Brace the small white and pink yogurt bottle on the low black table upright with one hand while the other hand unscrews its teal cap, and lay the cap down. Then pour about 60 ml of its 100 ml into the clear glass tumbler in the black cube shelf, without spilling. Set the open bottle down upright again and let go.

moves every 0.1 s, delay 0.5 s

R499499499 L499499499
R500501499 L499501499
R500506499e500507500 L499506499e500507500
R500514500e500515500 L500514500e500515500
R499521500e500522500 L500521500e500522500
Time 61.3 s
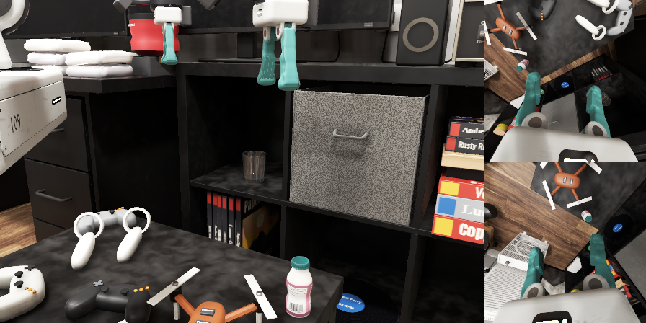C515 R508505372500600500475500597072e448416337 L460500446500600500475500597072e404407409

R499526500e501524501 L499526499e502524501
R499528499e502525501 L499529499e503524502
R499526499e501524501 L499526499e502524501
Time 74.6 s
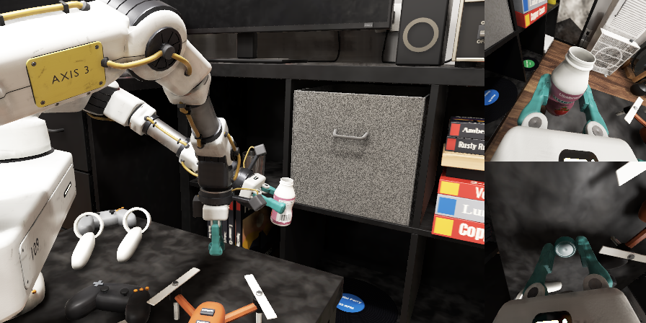C515 R484592426500600499499499400032e466492367 L522574448587533463462498408039e410515472

L477493558504478501500
L474494558504478500500
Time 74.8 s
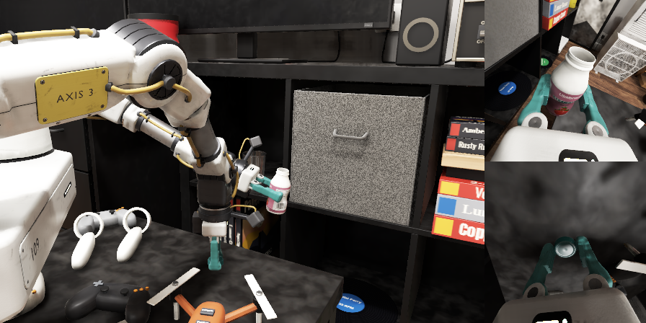C515 R483602427500600499499499400032e465500370 L520572459590536477476499403039e404516473

L471496557504478500500
L468498557504478499500
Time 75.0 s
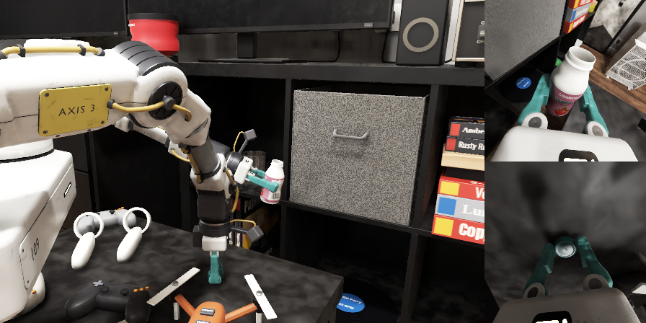C515 R483609427500600499499499400032e465505370 L517570471592538490489500401039e398518473

L467499556505478499500
R500497499 L466500554505479499500
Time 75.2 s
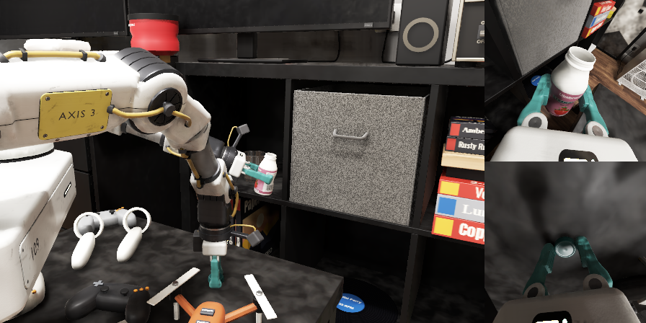C515 R484610427500600500499500400032e465506371 L514569482592539504504502400039e392523472

R500488499 L465500554505479499500
R500475500 L465499555506479500500
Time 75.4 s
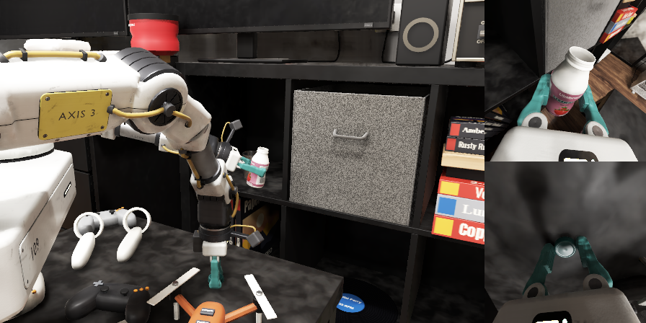C515 R484610427500600500499500400038e465506370 L509568493590539518518505402039e387528470

R499459499 L468499556507479501500
R498447496 L473500556509481504500
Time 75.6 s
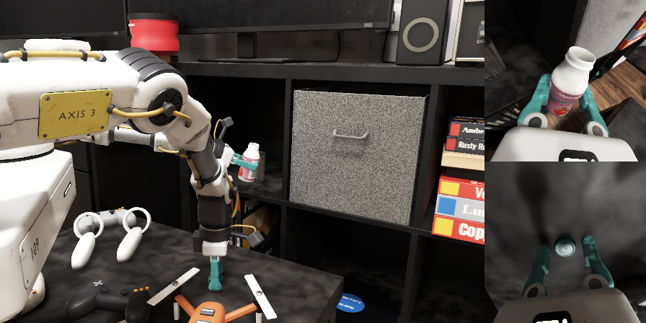C515 R484610427500600500499500400048e465506370 L503567504587538532532507405039e383533467

R497442488 L480500554512484507500
R494444478 L487499551514487510500
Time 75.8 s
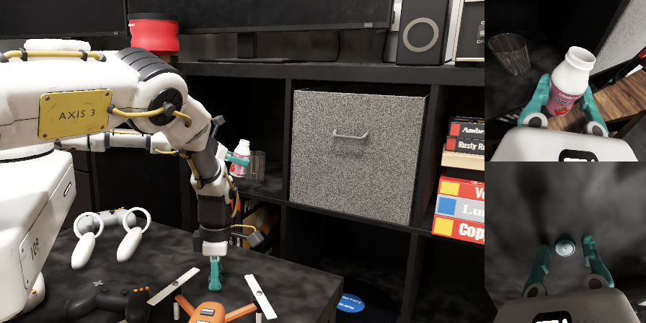C515 R484610427500600500499500400048e465506370 L496568514582537544544509411039e381539464

R491455464499500500500 L495499544514490512500
R488464453 L499498539514492513500
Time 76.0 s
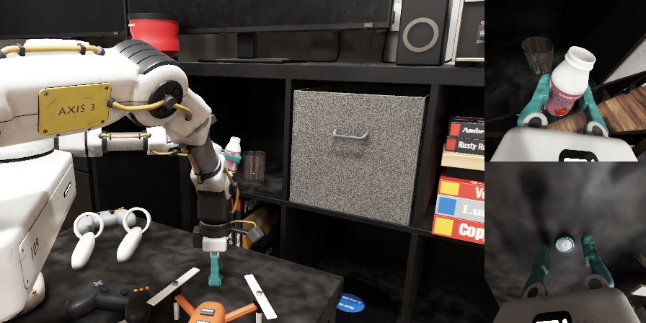C515 R484606427500600500499500400048e466503370 L490568525575535556556512418039e380542462

R486472446 L501498529511494512500
R486476444 L502498520508496509500
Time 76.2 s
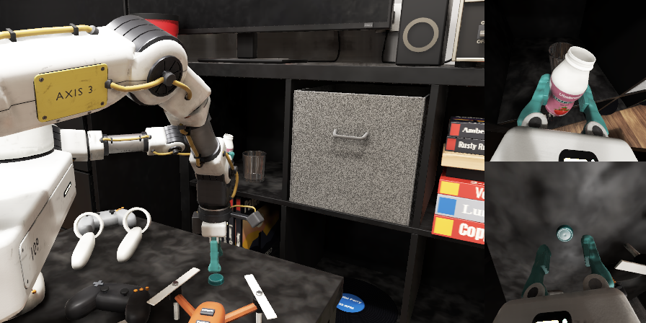C515 R483597426500600501499501400048e466495368 L484568536567533567565517426039e382545461

R486479444 L502498510505498505500
R486481446
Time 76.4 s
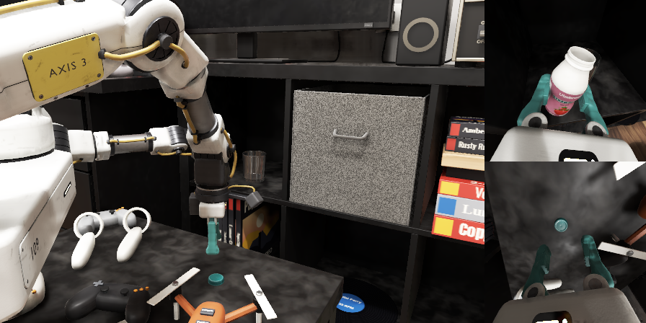C515 R483586423501600501499501400048e465484364 L481568547558531575570527434039e387545462

R488484455
R492488467
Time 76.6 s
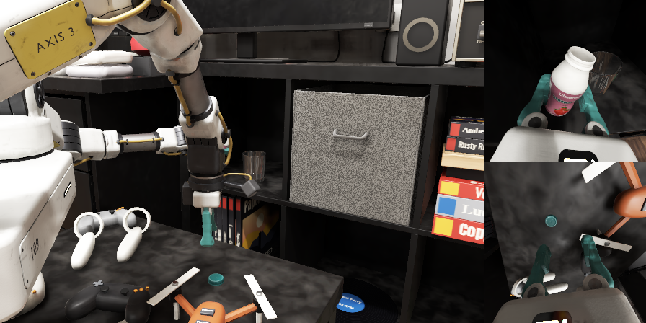C515 R480579415501600501499501400048e464474358 L481568555551529581571539441039e393544464

R496494483
hold
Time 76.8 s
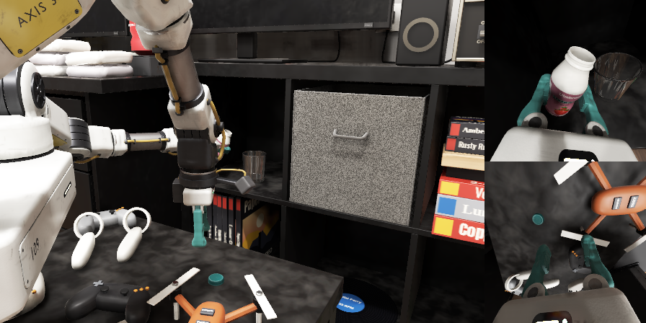C515 R478574404501600501499501400048e462466351 L481568560547528584570547446039e397542465

R499499498
hold
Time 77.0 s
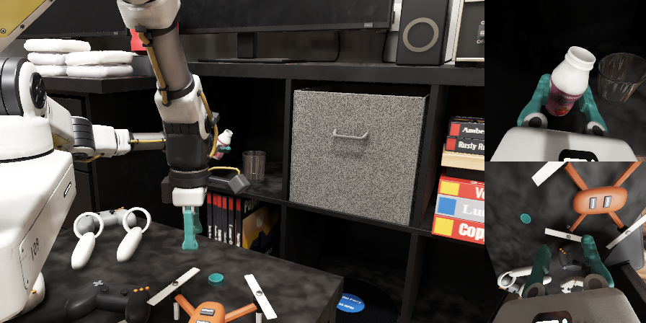C515 R475570394501600501499501400048e459459344 L481568561545527585569549447039e399542465

hold
hold
